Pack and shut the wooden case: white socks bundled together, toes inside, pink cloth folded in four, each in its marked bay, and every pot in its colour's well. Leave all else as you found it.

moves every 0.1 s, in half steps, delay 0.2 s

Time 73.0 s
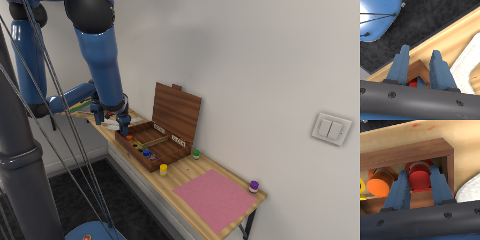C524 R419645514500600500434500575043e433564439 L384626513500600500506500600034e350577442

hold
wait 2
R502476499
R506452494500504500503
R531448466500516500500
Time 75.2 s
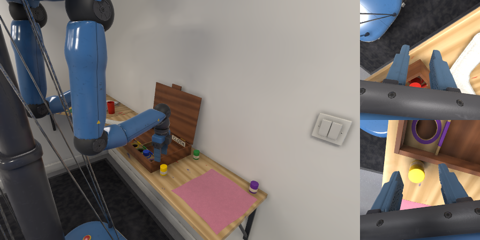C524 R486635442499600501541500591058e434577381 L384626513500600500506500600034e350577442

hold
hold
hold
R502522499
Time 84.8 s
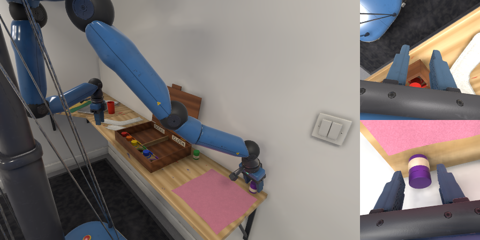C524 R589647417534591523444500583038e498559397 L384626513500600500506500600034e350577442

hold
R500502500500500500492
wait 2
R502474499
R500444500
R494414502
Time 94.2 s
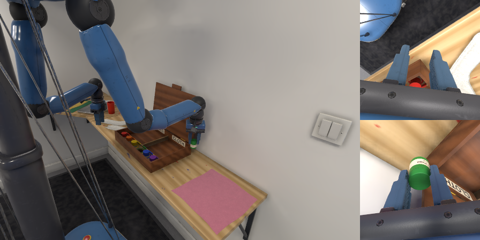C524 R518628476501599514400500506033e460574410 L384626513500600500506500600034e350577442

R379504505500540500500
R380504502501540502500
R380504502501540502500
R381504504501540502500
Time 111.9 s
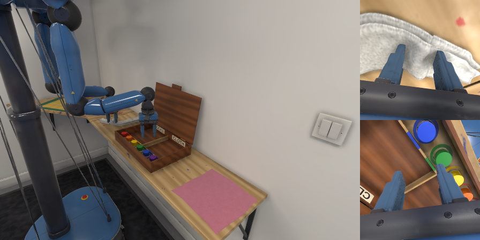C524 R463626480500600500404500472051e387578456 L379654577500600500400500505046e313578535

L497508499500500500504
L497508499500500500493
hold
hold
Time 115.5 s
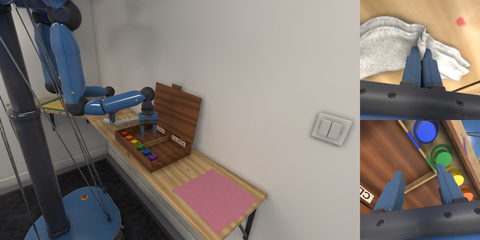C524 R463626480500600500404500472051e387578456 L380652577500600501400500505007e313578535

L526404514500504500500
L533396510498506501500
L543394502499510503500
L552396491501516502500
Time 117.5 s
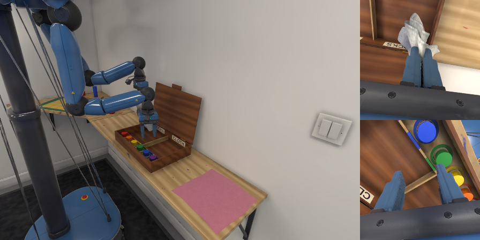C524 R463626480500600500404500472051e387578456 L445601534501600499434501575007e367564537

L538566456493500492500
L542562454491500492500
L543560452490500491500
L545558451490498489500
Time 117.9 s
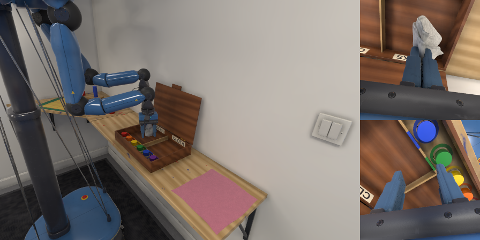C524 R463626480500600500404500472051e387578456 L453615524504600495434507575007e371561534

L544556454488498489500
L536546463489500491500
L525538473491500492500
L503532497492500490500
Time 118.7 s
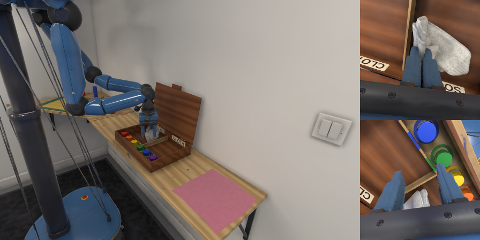C524 R463626480500600500404500472051e387578456 L461633516518596480437527572007e372560534

L465536539489500491500
L467538539491500492500
L470538535494500496500
L472534530
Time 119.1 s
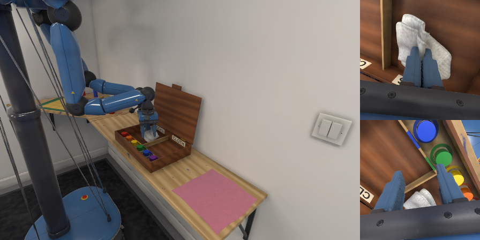C524 R463626480500600500404500472051e387578456 L453641525525593472439538570007e361567539

L479530524499498498533
L487518513
L495508504500500500500
hold
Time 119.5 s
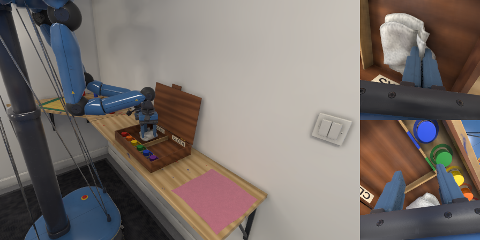C524 R463626480500600500404500472051e387578456 L448646530526592471439539569017e356569541

hold
hold
hold
hold
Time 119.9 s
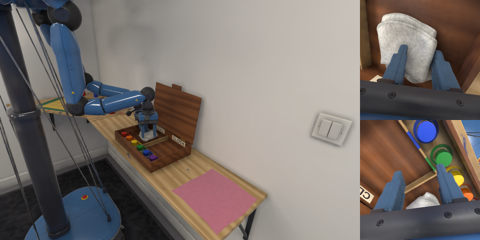C524 R463626480500600500404500472051e387578456 L448646530526592471439539569040e357569541

R492502513 L500476500
R482502527 L498448501502506499500
R472502541 L496438506511526496500
R468502549 L491442511519546494503
R474502541 L488462515523558492500
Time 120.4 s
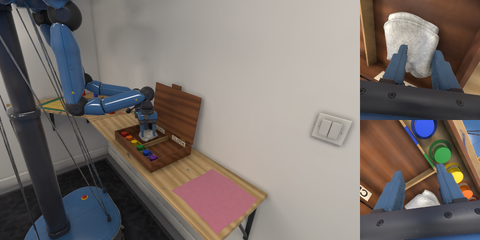C524 R460626484500600500404500472051e386578456 L448639531526592471443538572040e354570541

R482502527 L489484516525566494505
R492502513 L488494515526568496500
R497504505501500502500 L490494514524570496500
L489494516522570497500
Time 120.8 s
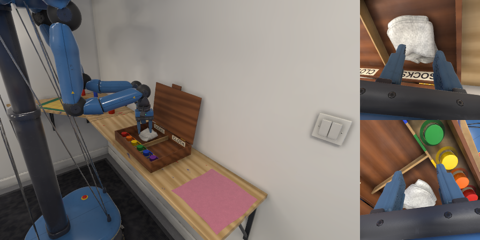C524 R455626492501600500404501472051e385578455 L445631534519596478484525596045e355570541

R500502500 L489494516522570497503
L487494517521572499500
L486492515520572502500
L489492516518570502500
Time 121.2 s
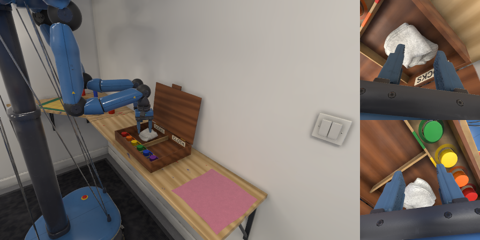C524 R455626492500600500404500472051e385578455 L443629538512598487538508592048e356570540

L489494516516570503503
L489494516515570506500
L488494515513566506500
L491496511508550506500
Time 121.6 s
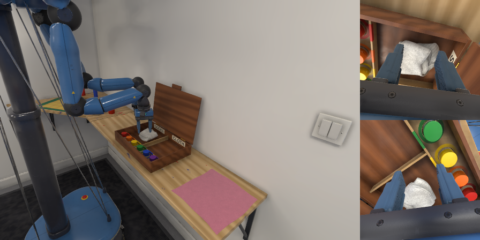C524 R455626492500600500404500472051e385578455 L440627541505600495581499559051e358569540

L494498506506532504500
L497500503503516503500
hold
hold
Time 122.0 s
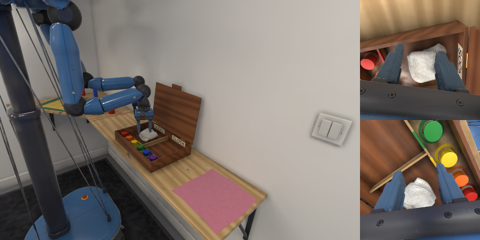C524 R455626492500600500404500472051e385578455 L438626544500600500596500529051e359568540

L500502500500500500500
B500498500
B499495501
B498492502
B497489503
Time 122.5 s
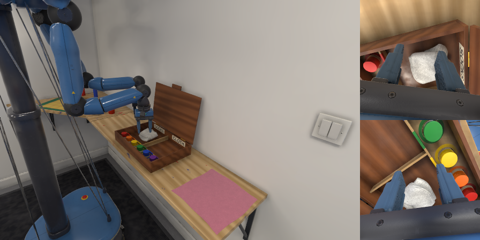C524 R455626492500600500404500472051e386578454 L439626543500600500596500528051e359568539

B497486504
B496483505
B495480506
B494477507
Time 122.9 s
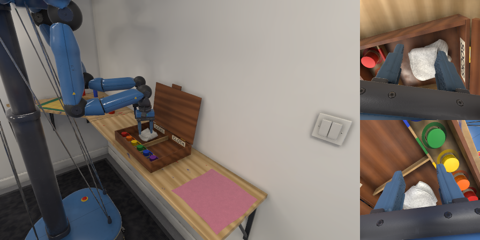C524 R458626488500600500404500471051e389578449 L441626539500600500596500529051e361568534

B494475508
B494472509
B493469509
B492466510
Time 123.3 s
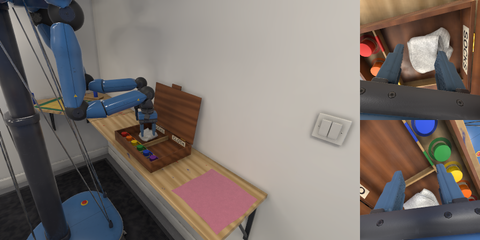C524 R463626482500600500405500468051e395578440 L444626532500600500595500532051e366568524

R501502497 B492464511
B491462511
B491460512
B490458513
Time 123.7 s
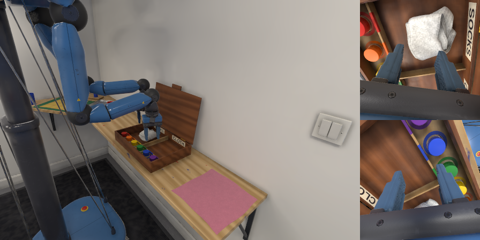C524 R471626472500600500406500465051e405578428 L451626522500600500594500535051e372568511

B490456513
B490455513
B490454514
B489452514
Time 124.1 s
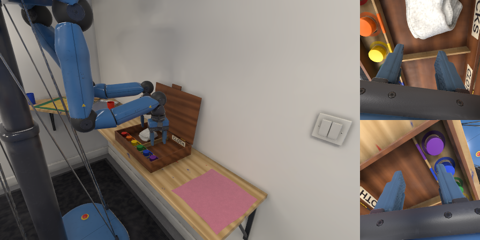C524 R480626459500600500408500462051e417578413 L458626509500600500592500538051e381568494

B489451515
B489450515
B488449515
B488449515
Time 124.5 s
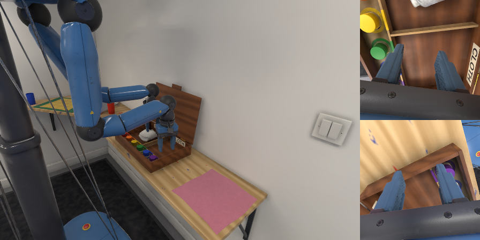C524 R492626447500600500410500457051e431578397 L468626495500600500591500543051e391568477

B488449515
B489449515
B489448516
B488449515
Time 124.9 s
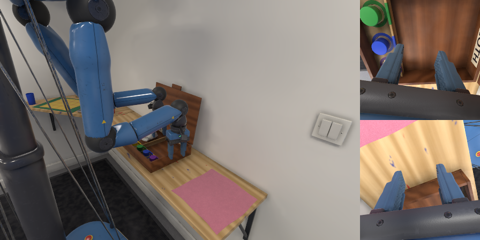C524 R505626433500600500412500453051e446578381 L479626480500600500588500547051e403568459

B488449515
B489450515
B489451515
B489452514
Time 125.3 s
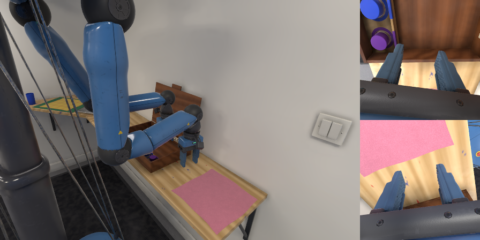C524 R519626421500600500414500449051e463578366 L491626466500600500586500551051e416568441

B489454514
B490455514
B490457513
B491458512
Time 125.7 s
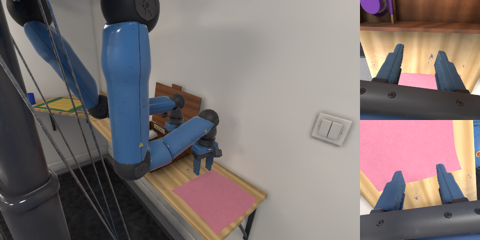C524 R533626410500600500416500445051e478578352 L502626454500600500584500555051e428568426

B491460512
B491462511
B491465510
B492467510
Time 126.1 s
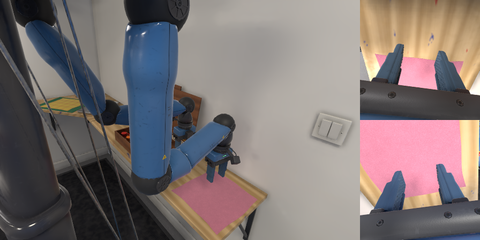C524 R545626401500600500419500442051e492578341 L512626444500600500582500558051e439568413

B493469510
B494472509
B494475507
B495477506
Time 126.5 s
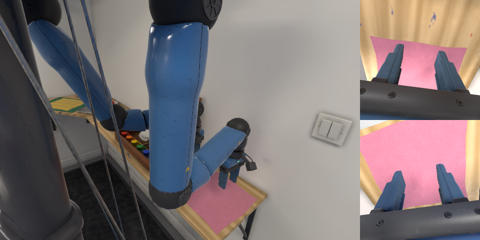C524 R554626394500600500420500440051e503578333 L520626436500600500580500560051e448568403

B495480506
B496483505
B497486504
B498490503
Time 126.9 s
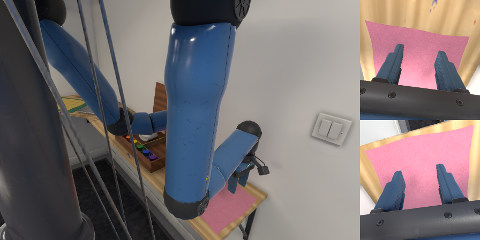C524 R561626389500600500422500438051e510578328 L526626431500600500579500562051e454568397

B498493502
B499496502
hold
hold
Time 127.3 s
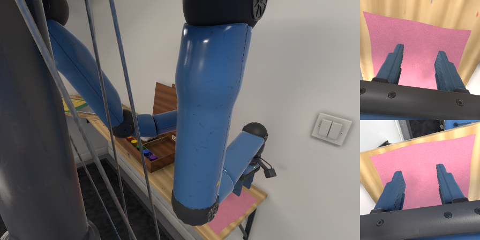C524 R564626387500600500422500437051e513578326 L529626429500600500578500563051e456568395

hold
hold
hold
hold
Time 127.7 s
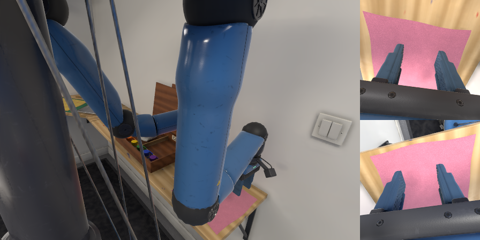C524 R563626388500600500422500437051e513578327 L528626429500600500578500563051e456568395

R500508500e500506500 L500508500e500506500
R500524500e500522500 L500524500e500522500
R500538500e500536500 L500540500e500536500
R500548500e500542500 L500548500e500542500
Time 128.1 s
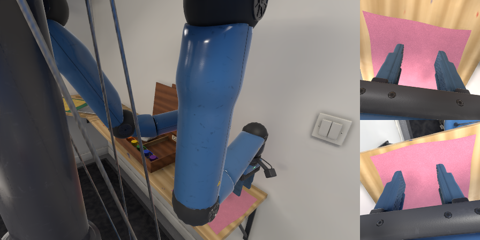C524 R564627388500600500422500437051e513580326 L529627429500600500578500563051e456570395

R500550500e500542500 L500548500e500542500
R500544500e500542500 L500544500e500542500
R500530500e501538502 L500532500e500538500
R500514500e501522502 Le500522500
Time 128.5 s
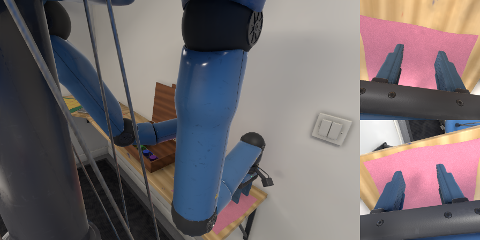C524 R564638388500600500422500437051e513589326 L528637429500600500578500563051e456580395

hold
hold
hold
hold
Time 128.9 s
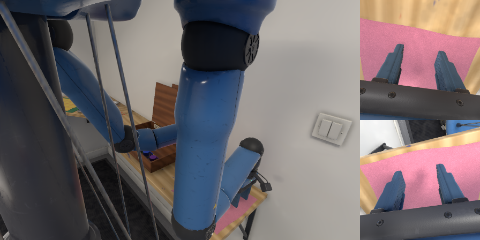C524 R564640388500600500422500437051e513592327 L529640429500600500578500563051e456583395

R499524503 L501524502
R500544506500498500500 L499546504500498500500
R502548506 L497550505
R502542506 L499542504500498500500
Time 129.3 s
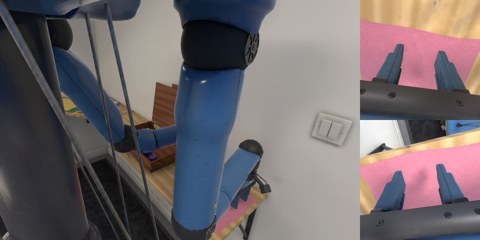C524 R563645388500600500423500437051e513592327 L528645429500600500578500563051e456582395

R501524504 L501526502
R500508500
hold
L497502499
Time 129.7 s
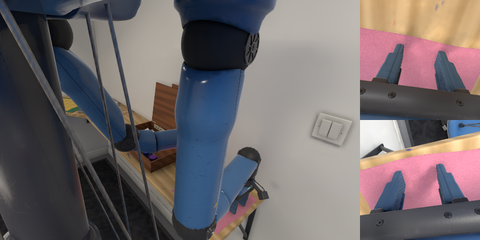C524 R564650389500600500423500437051e513592327 L529650430500600500577500564051e457582396

hold
R500502500500498500500
hold
L498502501
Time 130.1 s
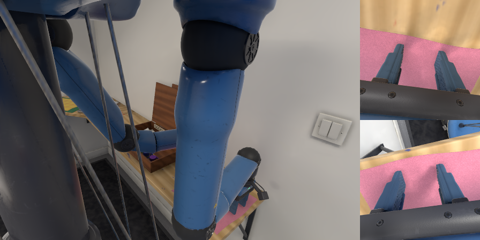C524 R564650389500600500423500436051e513592327 L528650430500600500577500564051e457582396

hold
R498502501
hold
R500502500
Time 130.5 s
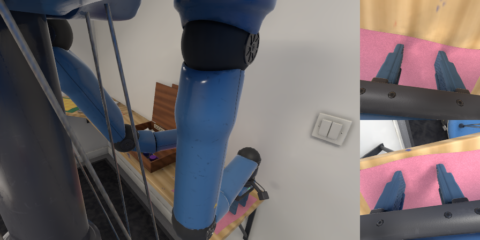C524 R564650389500600500423500436051e513592327 L528650430500600500577500564051e457582396

R500508500 L502508499
R501518502 L502518499499500498500
R501524502 L501522497
R500522500 L500522500
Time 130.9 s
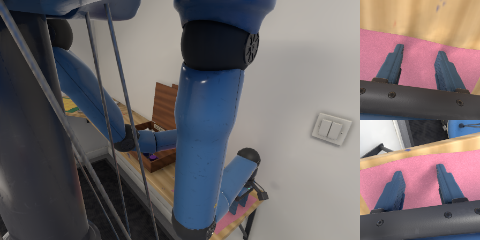C524 R564652389500600500423500436051e513592327 L528652430500600500577500564051e457582396

R500516500 L500518500
hold
hold
hold
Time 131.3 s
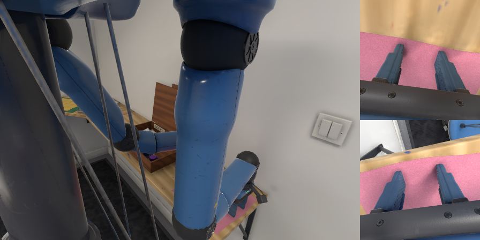C524 R564654389500600500423500436051e514592327 L528654430501600500577500564051e457582396

R500510500 L500510500
hold
R500510500502500499493 L500512500500500500493
hold
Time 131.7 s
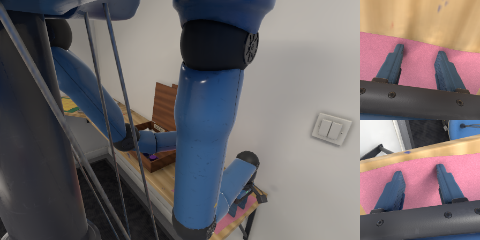C524 R564654389500600500423500436051e514592327 L528654430500600500577500564051e458582396

hold
R500512500500502500504 L500512500500500500504
R503510501500500500493 L500512500500500500493
hold
